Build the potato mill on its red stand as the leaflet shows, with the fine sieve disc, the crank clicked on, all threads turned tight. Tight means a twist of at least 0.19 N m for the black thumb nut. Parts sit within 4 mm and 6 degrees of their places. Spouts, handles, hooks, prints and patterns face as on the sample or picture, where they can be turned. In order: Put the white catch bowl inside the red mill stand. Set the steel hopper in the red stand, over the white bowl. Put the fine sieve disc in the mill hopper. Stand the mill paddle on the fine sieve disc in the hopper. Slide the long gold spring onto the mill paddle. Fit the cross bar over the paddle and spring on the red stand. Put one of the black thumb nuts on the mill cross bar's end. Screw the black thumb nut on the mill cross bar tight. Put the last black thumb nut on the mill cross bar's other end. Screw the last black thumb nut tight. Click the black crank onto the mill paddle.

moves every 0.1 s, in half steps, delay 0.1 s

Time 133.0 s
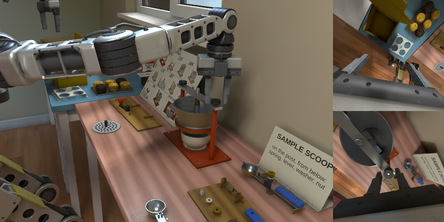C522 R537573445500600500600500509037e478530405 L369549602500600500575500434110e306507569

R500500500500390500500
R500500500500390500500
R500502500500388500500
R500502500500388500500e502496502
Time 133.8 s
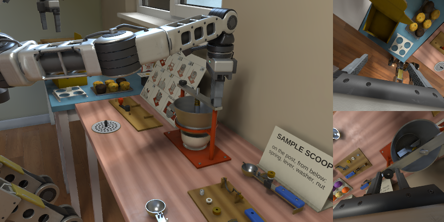C522 R537573445500600500484500599037e478531405 L369549602500600500575500434110e306507569

R500500500500390500500
R500500500500390500500
R500500500500388500500
R500500500500388500500
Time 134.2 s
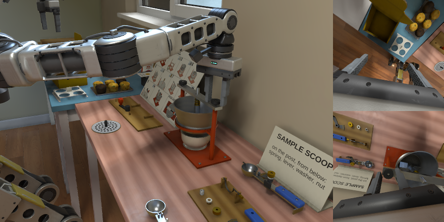C522 R537573445500600500417500555037e478532405 L369549602500600500575500434110e306507569

R500502500500390500500e500494500
R500502500500390500500
R500500500500388500500
R500500500500388500500
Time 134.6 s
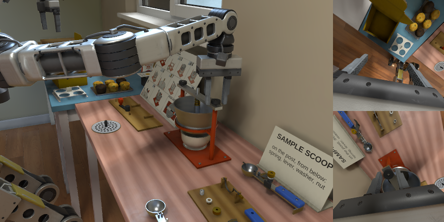C522 R537573445500600500403500476037e478531405 L369549602500600500575500434110e306507569

R500500500500390500500
R500500500500390500500
R500500500500388502500
R500500500500392502463
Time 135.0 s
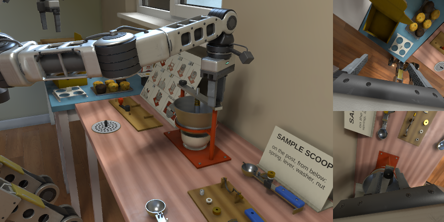C522 R537573445500600500451500413037e478532405 L369549602500600500575500434110e306507569

R500500500500414500500
R500500500500440498500
R500500500500470500500
R500500500500490500500
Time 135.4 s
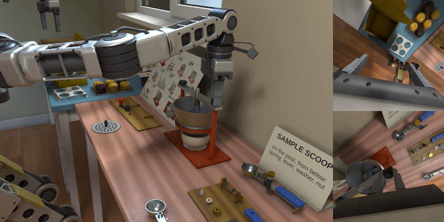C522 R537573445500600500513500401025e478532405 L369549602500600500575500434110e306507569

hold
hold
hold
hold
R500500500500522500500
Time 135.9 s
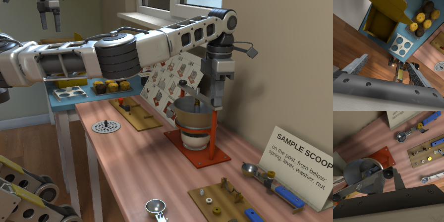C522 R537573445500600500518500402025e478532405 L369549602500600500575500434110e306507569

R500500500500546500500
R500500500500574500500e502494502
R500500500500596500500
R500500500500608500500
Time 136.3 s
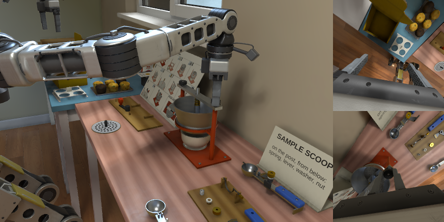C522 R537573445500600500477500403025e478532405 L369548602500600500575500434110e306507569

R500500500500612500500
R500500500500612500500
R500500500500610500500
R500500500500610500500e498492500
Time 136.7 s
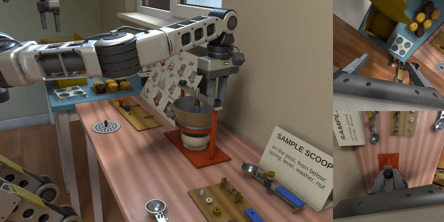C522 R537573445500600500413500451025e478532405 L369549602500600500575500434110e306507570

R500500500500606500500
R500500500500582500500
R500500500500554500500
R500500500500540500500
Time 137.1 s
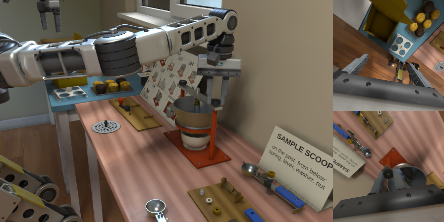C522 R537573445500600500401500516025e478531405 L369549602500600500575500434110e306507569

R500500500500536500500
R500500500500536500500
R500500500500540500500
R500500500500566500500
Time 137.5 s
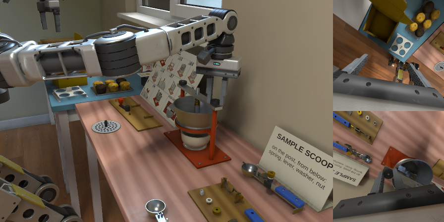C522 R537573445500600500409500542025e478531405 L369549602500600500575500434110e306507569

R500500500500594500500
R500500500500608500500
R500500500500610500500
R500500500500612500500
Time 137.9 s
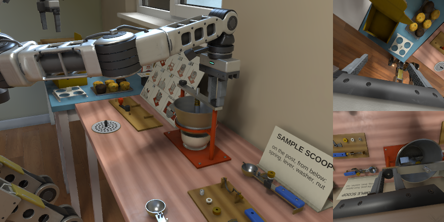C522 R537573445500600500457500590025e478531405 L369549602500600500575500434110e306507569

R500500500500612500500
R500500500500610500500e500494500
R500500500500610500500
R500500500500612500500
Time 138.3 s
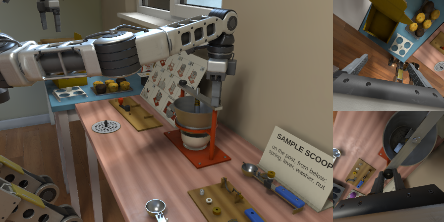C522 R537574445500600500537500593025e478531405 L369548602500600500575500434110e306507569

R500500500500612500500
R500498500500610500500
R500498500500610500500
R500498500500612500500
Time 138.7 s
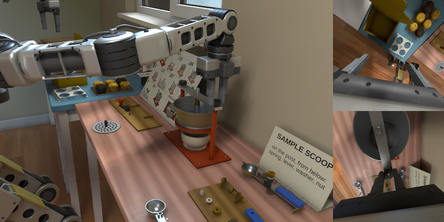C522 R537574445500600500593500537025e478531405 L369549602500600500575500434110e306507569

R500498500500608500500e500492502
R500498500500586500500
R500498500500560500513
R500498500500532500500
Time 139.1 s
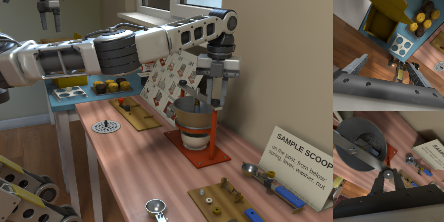C522 R537574445500600500595500468029e478530405 L369549602500600500575500434110e306507569

hold
hold
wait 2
R500502500500496500500
R500502500500480500500
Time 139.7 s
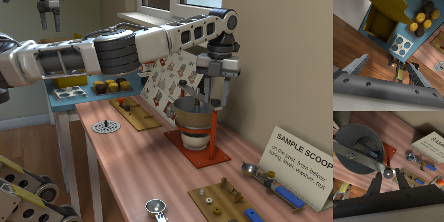C522 R537573445500600500591500460038e478530405 L369549602500600500575500434110e306507569

R500500500500458500500
R500500500500426500500
R500500500500402500500
R500500500500392500500
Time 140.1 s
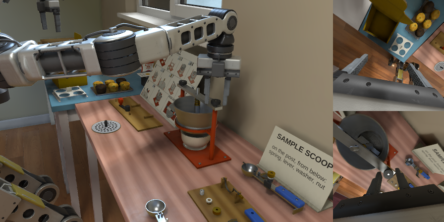C522 R537573445500600500600500490038e478530405 L369549602500600500575500434110e306507569

R500500500500390500500
R500500500500388500500
R500500500500388500500
R500500500500390500500e502494502
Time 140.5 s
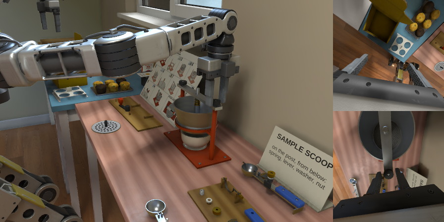C522 R537573445500600500576500565038e478531405 L369549602500600500575500434110e306507569

R500500500500390500500
R500498500500388500500
R500500500500388500500
R500500500500390500500
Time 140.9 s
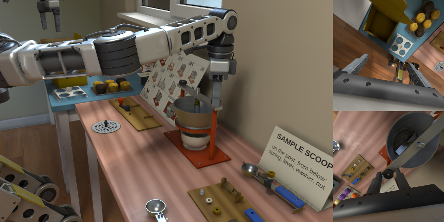C522 R537573445500600500503500600038e478531405 L369549602500600500575500434110e306507569

R500500500500390500500
R500500500500390500500
R500500500500388500500
R500500500500388500500
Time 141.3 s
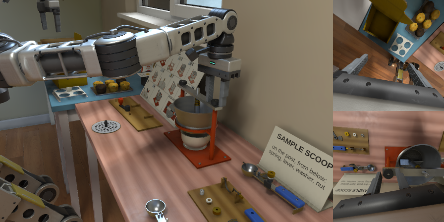C522 R537573445500600500429500571038e478531405 L369549602500600500575500434110e306507569

R500500500500390500500
R500500500500390500500e500494500
R500500500500388502500
R500500500500388500500
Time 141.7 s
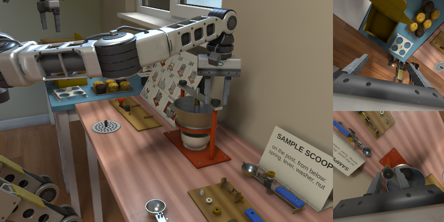C522 R537573445500600500400500496038e478531405 L369549602500600500575500434110e306507569

R500502500500390500500
R500500500500390500500
R500498500500388500500
R500500500500388500500
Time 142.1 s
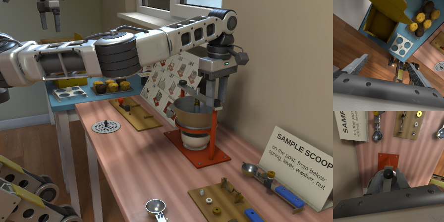C522 R537573445500600500435500424038e478532405 L369549602500600500575500434110e306507569

R500500498500394500462
R500500500500414502500
R500500500500440502500
R500500500500468500500
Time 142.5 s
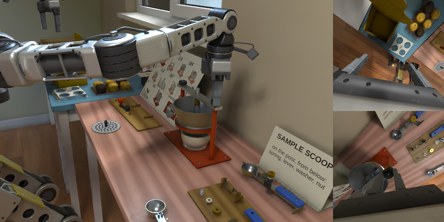C522 R537573445500600500504500400025e478532405 L369549602500600500575500434110e306507569

hold
hold
hold
hold
R500500500500522500500
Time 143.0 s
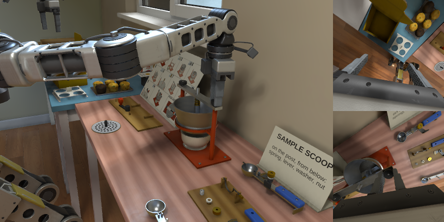C522 R537573445500600500518500402025e478532405 L369549602500600500575500434110e306507569

R500500500500546500500
R500500500500574500500e498492500
R500500500500598500500
R500500500500608500500
